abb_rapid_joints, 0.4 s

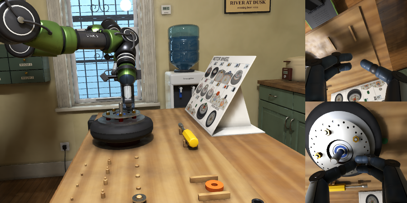R joints -39 18 70 -33 -112 -58, 469 19 106, 0 0 -100, -1 100 0, 0, tips 0 -8 128, 12 6 129, -12 7 130. L joints 13 -7 111 -29 -77 -133, 444 360 169, 0 0 -100, 49 87 0, 16, tips 0 17 129, 12 -16 131, -12 -16 131. Torso joints 837. Base. Camera 486 -800 284, 7 98 -18, 100 -8 -4
T_ROB_R: MoveAbsJ [-38.8,18.4,70.4,-33.3,-112.4,-58.0], vmax, fine, tool0;
T_ROB_R: g_MoveTo 0.0;
T_ROB_R: Set_thumb [0.0,-8.2,127.8];
T_ROB_R: Set_index [11.5,6.3,129.3];
T_ROB_R: Set_middle [-11.5,6.8,129.6];
T_ROB_L: MoveAbsJ [13.3,-6.5,111.2,-28.8,-76.8,-133.3], vmax, fine, tool0;
T_ROB_L: g_MoveTo 15.9;
T_ROB_L: Set_thumb [0.0,17.2,129.2];
T_ROB_L: Set_index [11.5,-15.8,130.6];
T_ROB_L: Set_middle [-11.5,-16.0,130.9];
Set_torso [837.3];
Set_base [0.0,0.0,0.0];

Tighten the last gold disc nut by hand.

T_ROB_R: MoveAbsJ [-40.6,9.8,82.6,-39.7,-87.5,-96.8], vmax, fine, tool0;
T_ROB_R: g_MoveTo 10.4;
T_ROB_R: Set_thumb [0.0,-13.8,129.4];
T_ROB_R: Set_index [11.5,12.9,130.8];
T_ROB_R: Set_middle [-11.5,12.9,130.6];
T_ROB_L: g_MoveTo 16.2;
T_ROB_L: Set_index [11.5,-16.2,131.0];
T_ROB_L: Set_middle [-11.5,-15.4,130.9];
Set_base [-0.1,0.0,0.0];
